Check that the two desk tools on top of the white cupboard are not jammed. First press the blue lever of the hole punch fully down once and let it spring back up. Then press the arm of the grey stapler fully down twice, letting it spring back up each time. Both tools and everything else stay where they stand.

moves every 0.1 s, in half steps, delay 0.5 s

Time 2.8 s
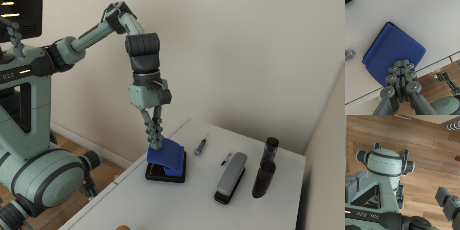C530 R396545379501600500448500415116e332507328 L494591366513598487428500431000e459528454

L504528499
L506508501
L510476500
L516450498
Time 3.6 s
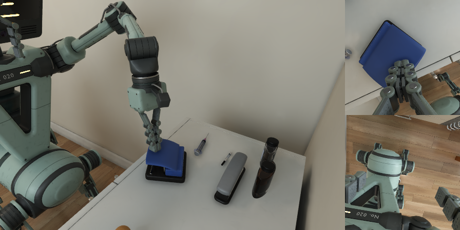C530 R396546379500600500448500415116e332508328 L494591366513598487428500431000e459528454

L604506498483490479500e514518505
L605508500483490479500
L602508498483490479500e522536505
L602508498483488479500e523540501
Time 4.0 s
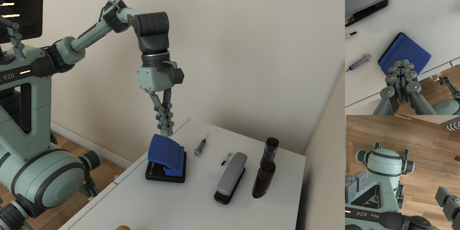C530 R396545379500600500448500415116e332508328 L503578365517597484430500429000e457526452

L602510498483488479500e517538494
L598508497483490479500e512536489
L578506498486492483500
L551504500491494488500
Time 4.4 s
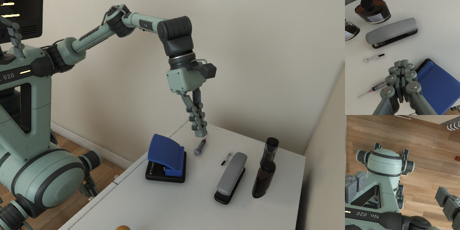C530 R396546378500600500448500415116e332507328 L525579365532591474435501424000e459530452

L525502500
L508500498
hold
hold
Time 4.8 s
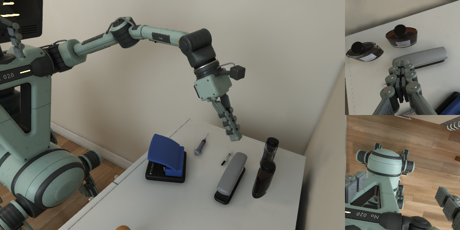C530 R396546378500600500448500415116e332507328 L546581364547582467442500419000e463539450

L500520500
L500540500
L500554498
L500556498
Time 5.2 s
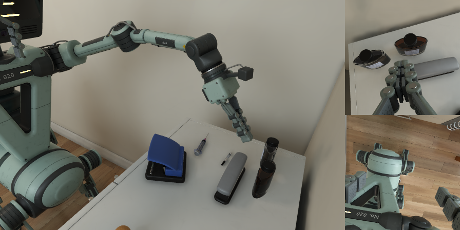C530 R396546378500600500448500415116e332507328 L551581364550579465443500418000e464542449

L500552502
L501546504
L501556506
L503568503
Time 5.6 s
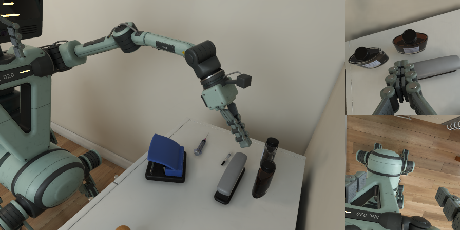C530 R396546378500600500448500415116e332507328 L551587364550579465443500418000e465543450

L500570502
L500574500
L500572500
hold
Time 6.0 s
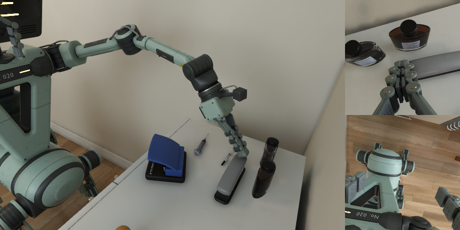C530 R396545379501600500448500415116e332507328 L551594364552578464443500418000e466545452

hold
L500554500
L500532498
L499498496
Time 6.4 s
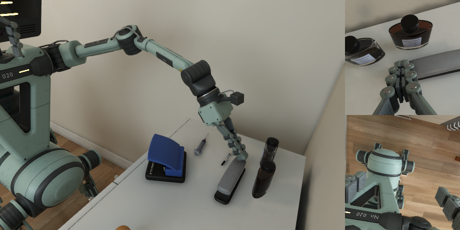C530 R395545379501600500448500415116e332507328 L552597365553576463444499417000e467546454

L497468495
L500464498e485482481
L502464500
L500484498
L500524500
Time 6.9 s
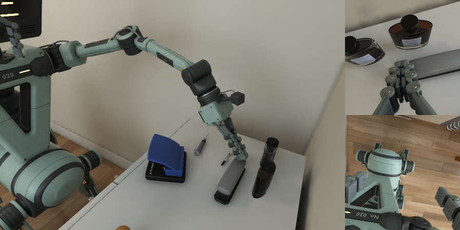C530 R396546379501600500448500415116e332507328 L552596365552577463443500418000e467546454

L502548501
L500548502
L501552504
L503570503
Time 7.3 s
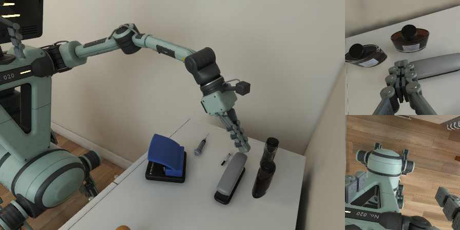C530 R396546378500600500448500415116e332508328 L551588364550579465443500418000e465543450

L500572502
L500576500
L500572498
hold
